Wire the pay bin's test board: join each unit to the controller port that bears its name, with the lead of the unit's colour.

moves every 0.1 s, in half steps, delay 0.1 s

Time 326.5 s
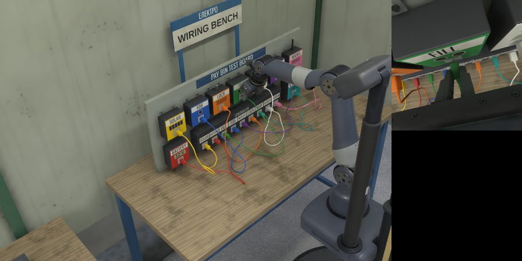C536 R533763670469587537576499565014e606699584

R483500520505502504500
R486500520
R488500518
R494500511503500503500
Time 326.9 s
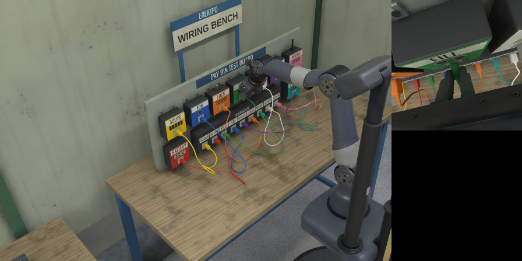C536 R532763671469587537576499565014e605699586

R502500501502500501500
R503500500
hold
hold
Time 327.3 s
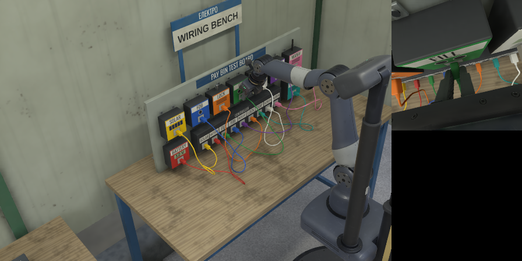C536 R532763671469587538576499565014e605699585

R502500501500500500513
hold
hold
hold
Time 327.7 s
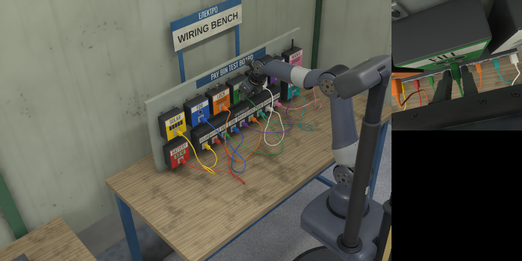C536 R532764671469587538576499565027e605699585

R503496497
R509484492
R514470480
R511464452502500501500
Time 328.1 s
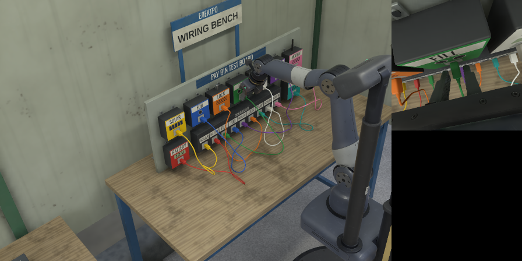C536 R533762670469587538576499565027e606698584

R501464423
R492474403502502501500
R483488395
R477500393
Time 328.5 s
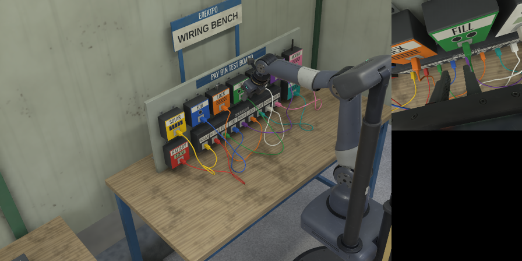C536 R533755655468586539577499564027e612696574

R472508396497500500500
R467520398
R465532407
R459554427500502500500
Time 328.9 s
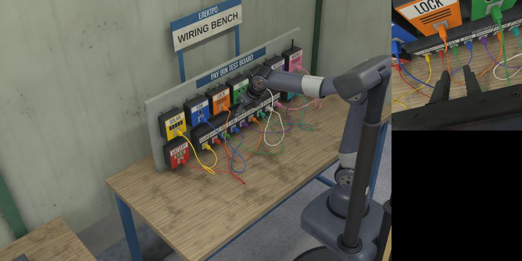C536 R525758630468586539577499564027e617694566

R454574452
R454588483
R458592507
R458584525
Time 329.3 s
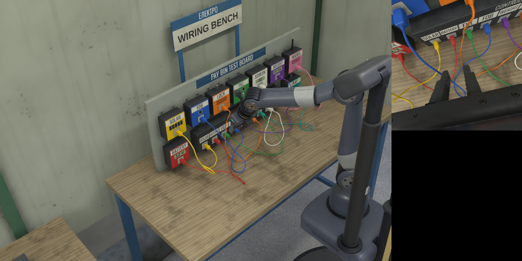C536 R516772621469586540578499563027e609695569

R461572535
R463556545
R467542553
R476526548
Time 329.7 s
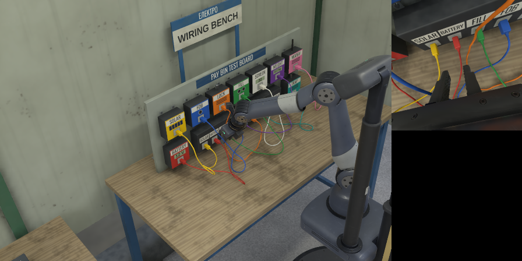C536 R506790630469587539577499563027e592701577

R487512538
R495502522
hold
hold
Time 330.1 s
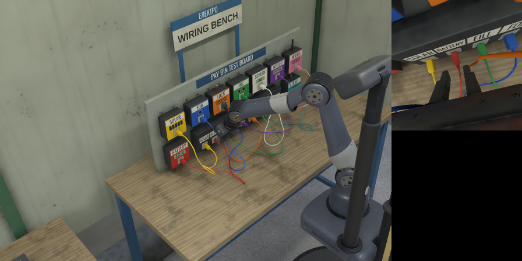C536 R503793637469587539577499563027e589703580

hold
hold
R496508507
R492518516
R488526521
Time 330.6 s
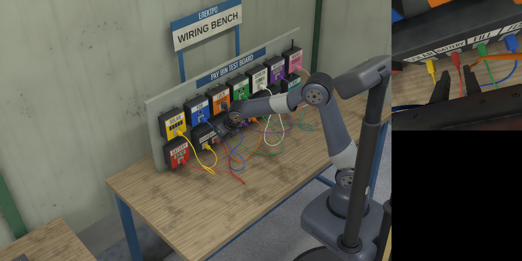C536 R502794638469586539577499563027e587704582

R487528523500498500500
R488524518
R493518512
R498508506
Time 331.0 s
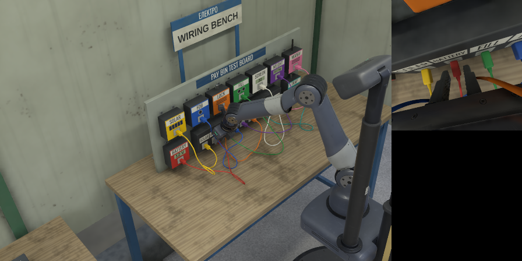C536 R499800642469587539577499564027e583707585

hold
hold
hold
R501498498500500500473
hold
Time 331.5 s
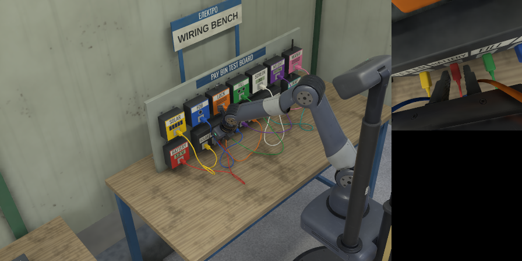C536 R499801643468587539577499564026e583707585

hold
hold
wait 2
R500498503
R495498509502500501500
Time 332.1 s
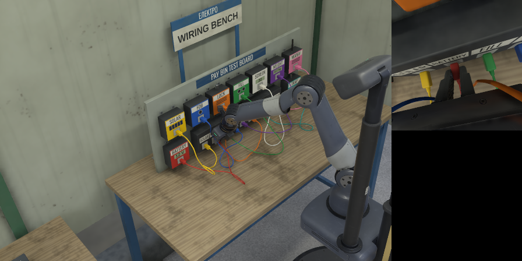C536 R499801643469587539577499564014e583707585

R491498514502500504500
R486498520503500505500
R483498520
R483498520
